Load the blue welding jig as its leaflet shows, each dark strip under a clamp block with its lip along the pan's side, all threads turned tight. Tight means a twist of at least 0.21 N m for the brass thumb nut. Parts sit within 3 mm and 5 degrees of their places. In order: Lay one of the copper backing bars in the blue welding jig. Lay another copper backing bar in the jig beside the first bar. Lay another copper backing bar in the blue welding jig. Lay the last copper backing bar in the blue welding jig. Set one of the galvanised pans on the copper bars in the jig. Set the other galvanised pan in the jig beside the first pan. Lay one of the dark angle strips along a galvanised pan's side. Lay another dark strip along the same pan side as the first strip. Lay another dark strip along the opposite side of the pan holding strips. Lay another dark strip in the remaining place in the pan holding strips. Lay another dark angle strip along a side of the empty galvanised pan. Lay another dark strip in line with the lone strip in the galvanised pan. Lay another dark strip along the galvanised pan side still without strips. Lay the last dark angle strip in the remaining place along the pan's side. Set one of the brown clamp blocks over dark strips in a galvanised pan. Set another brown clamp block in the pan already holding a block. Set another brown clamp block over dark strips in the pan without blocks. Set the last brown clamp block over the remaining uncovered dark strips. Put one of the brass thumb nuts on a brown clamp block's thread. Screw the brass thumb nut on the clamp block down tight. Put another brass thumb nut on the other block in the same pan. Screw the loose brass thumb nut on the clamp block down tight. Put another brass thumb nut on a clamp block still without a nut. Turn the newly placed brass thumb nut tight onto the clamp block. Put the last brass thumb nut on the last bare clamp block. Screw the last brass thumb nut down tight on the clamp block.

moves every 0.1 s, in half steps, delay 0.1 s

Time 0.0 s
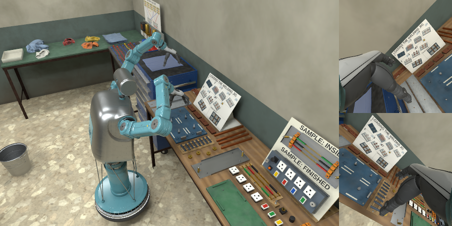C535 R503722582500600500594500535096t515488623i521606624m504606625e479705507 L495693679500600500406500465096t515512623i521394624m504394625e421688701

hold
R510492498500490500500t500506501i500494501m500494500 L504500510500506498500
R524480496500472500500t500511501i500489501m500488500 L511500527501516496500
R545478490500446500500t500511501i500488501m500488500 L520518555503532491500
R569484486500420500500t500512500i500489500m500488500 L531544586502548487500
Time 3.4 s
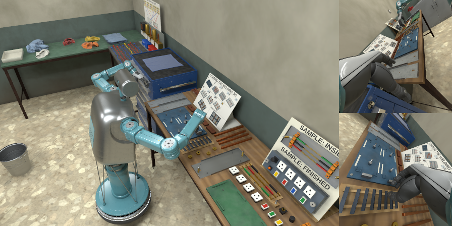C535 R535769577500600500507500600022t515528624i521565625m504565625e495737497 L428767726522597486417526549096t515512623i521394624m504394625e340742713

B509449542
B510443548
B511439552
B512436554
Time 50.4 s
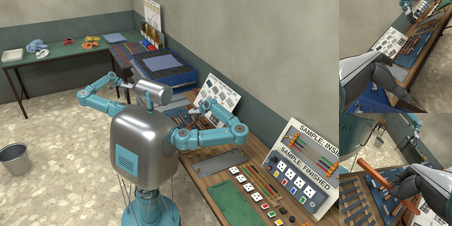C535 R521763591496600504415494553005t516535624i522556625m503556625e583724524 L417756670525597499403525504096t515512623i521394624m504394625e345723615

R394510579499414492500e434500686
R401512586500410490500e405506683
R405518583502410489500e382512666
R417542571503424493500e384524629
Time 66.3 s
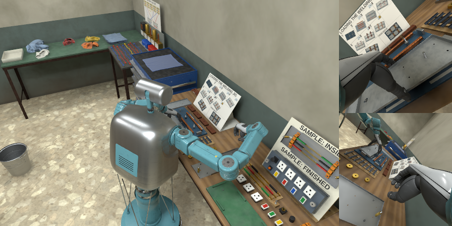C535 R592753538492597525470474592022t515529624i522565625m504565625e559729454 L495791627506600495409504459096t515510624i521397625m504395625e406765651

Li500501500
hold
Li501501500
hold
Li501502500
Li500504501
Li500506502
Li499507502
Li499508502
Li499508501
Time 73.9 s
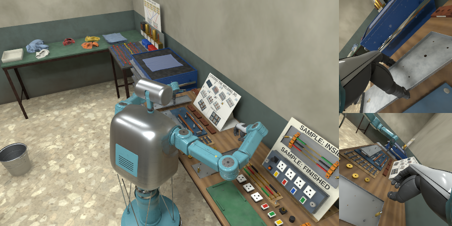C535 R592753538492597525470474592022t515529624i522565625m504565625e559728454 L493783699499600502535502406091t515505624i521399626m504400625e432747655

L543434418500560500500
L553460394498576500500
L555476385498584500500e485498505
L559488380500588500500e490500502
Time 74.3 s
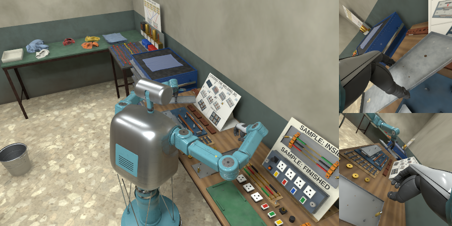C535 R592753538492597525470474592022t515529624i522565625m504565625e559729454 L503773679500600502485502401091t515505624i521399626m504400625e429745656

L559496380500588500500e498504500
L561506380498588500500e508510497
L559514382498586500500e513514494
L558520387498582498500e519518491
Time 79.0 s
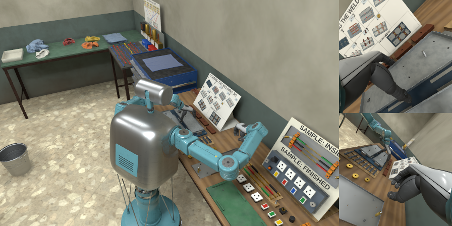C535 R592753538492597525470474592022t515529624i522565625m504565625e559729454 L523791639502600501409502458096t515513623i521396625m504394625e432756652

Li500498499
Li500499500
hold
hold
hold
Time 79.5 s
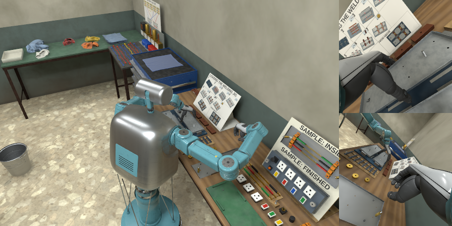C535 R592753538492597525470474592022t515529624i522565625m504565625e559729454 L523791639502600501409502459096t515513623i521394624m504394625e432756652

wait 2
L500490500
L500470500
L500458500
L500458500
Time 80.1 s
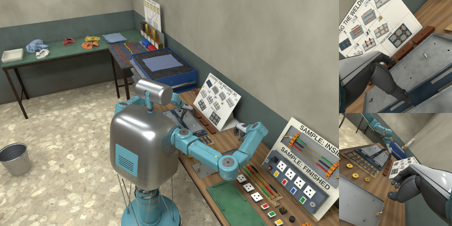C535 R592753538492597525470474592022t515529624i522565625m504565625e559729454 L523786639502600501409502458096t515513623i521394624m504394625e433754653

L500470498
L500484498
hold
hold
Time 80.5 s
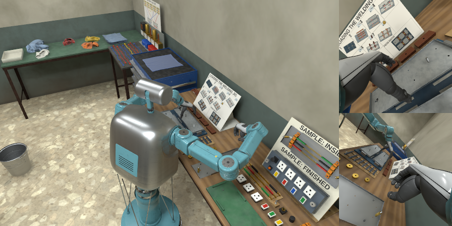C535 R592753538492597525470474592022t515529624i522565625m504565625e559729454 L523782639502600501409502458096t515513623i521394624m504394625e433752653

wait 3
L508488488t500488502i500509501m500505500
L519478470t500483502i500515501m500511500
L537478441t500483501i500514500m500512500e556484484
L552486414t500487500i500512500m500512500e578486470
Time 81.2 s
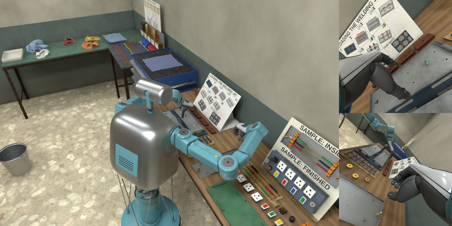C535 R592753538492597525470474592022t515529624i522565625m504565625e559729454 L526779635502600501409502458081t515500624i521406625m504401625e440750652

L564492398500502502500t500488500i500513500m500512500e594488456
L567496391t500486500i500513500m500512500e596492445
L565500392498502500500t500487500i500512500m500512500e591494438
L565506392t500490500i500512500m500512500e584480435
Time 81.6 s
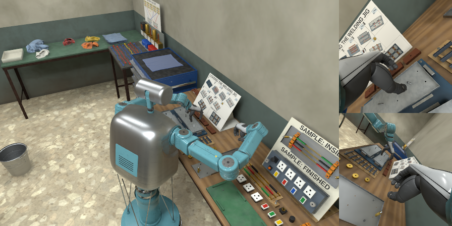C535 R592753538492597525470474592022t515529624i522565625m504565625e559729454 L539778613501600501409501459049t515484624i521422625m504416625e459748641

L565516392500502500500t500491500i500512500m500512500e578454436
L563524396500502500500t500491500i500512500m500512500e572440435
L554536412t500491500i500505500m500512500e560466433
L543544430t500497500i500505500m500511500e542502438
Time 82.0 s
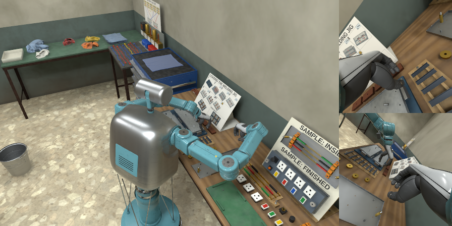C535 R592753538492597525470474592022t515529624i522565625m504565625e559729454 L553782591500600501408500460023t515472625i521437625m504432625e475739627

L525546459t500497500i500503500m500505500e522520462
L509540484t500500499i500501500m499500500
L502524498t500491498i500505499m500502499
Lt500498500i500501500m500502500
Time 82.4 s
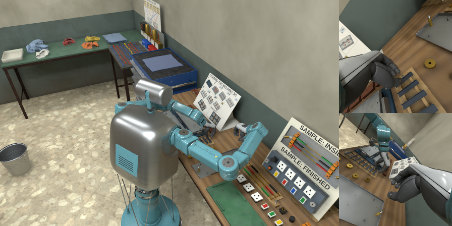C535 R592753538492597525470474592022t515529624i522565625m504565625e559729454 L557790584500600500408500460015t515469624i521440625m504438625e478743621

L500500500t500496499i500503499m500502499
Lt501489496i500508497m500505498
Lt500499500i500501500m500501500
L500504500t500496499i500502499m500501500
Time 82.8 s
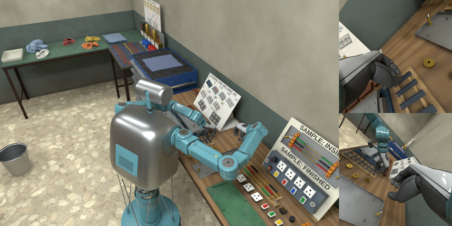C535 R592753538492597525470474592022t515529624i522565625m504565625e559729454 L557791584500600500408501460000t516459622i521446623m504443624e478743621

L500512502t501493498i500504499m500502500
L500518502t499505502i500495501m500498501
L500518502500500502500i500494502
L500512500
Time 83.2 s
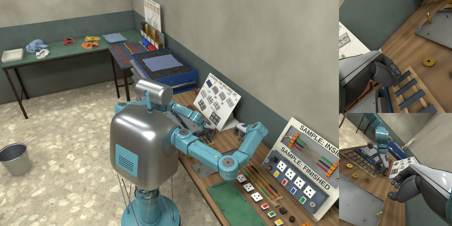C535 R592753538492597525470474592022t515529624i522565625m504565625e559729454 L557793584500600500408500460002t515461623i521444624m504442625e477745621

Lt500504501
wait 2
Lt500497501i500505500m500505500
hold
Lt500496500i500505500m500505500
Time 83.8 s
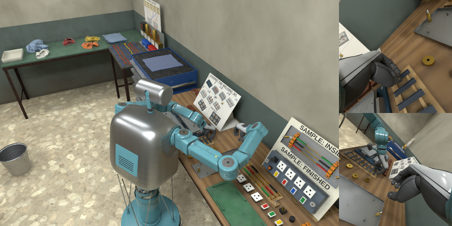C535 R592753538492597525470474592022t515529624i522565625m504565625e559729454 L557794584500600500408500461005t514463624i521443626m504443625e478745621

Lt501495500i500505500m500505500
Lt501495498i500502499m500502499
Lt502491497i500505498m500502498
Lt502486495i499507497m500503498
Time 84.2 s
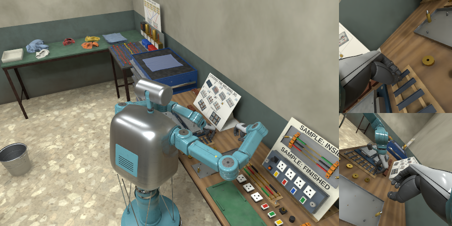C535 R592753538492597525470474592022t515529624i522565625m504565625e559729454 L557794584500600500408500461000t514461625i521447625m504446625e478745621

Lt502486495i499507497m500504498
L500490502t502486495
L498468502
L483448517500500498500
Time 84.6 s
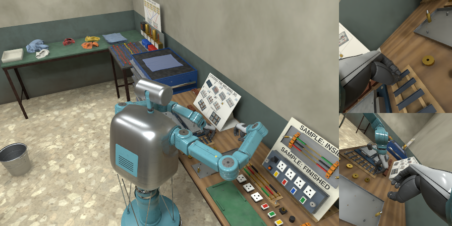C535 R592753538492597525470474592022t515529624i522565625m504565625e559729454 L557792584500600500408500460000t514460624i521448625m504447625e478743621

L454440542501500496500
L429448569503500493500e440476585
L413464582503500493500e419482595
L404480589503500493500e404492593
